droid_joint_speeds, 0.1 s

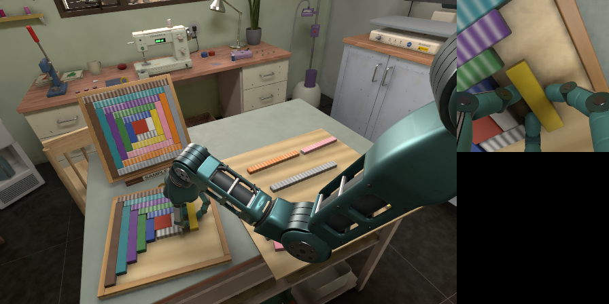R joints -23 18 99 -12 -79 -163, 508 155 29, 0 0 -100, -100 -7 0, 30, tips 0 -23 152, 21 12 152, -20 12 152. Torso joints 651. Base. Camera 73 330 583, 64 -48 -60, -64 -76 -7

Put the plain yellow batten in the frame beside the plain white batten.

[0.00, 0.00, -0.01, 0.00, 0.02, 0.01, 0.78, 0.000, -0.016, 0.000, 0.012, 0.011, 0.000, -0.011, 0.005, 0.000, 0.000, 0.000, 0.000, 0.00]
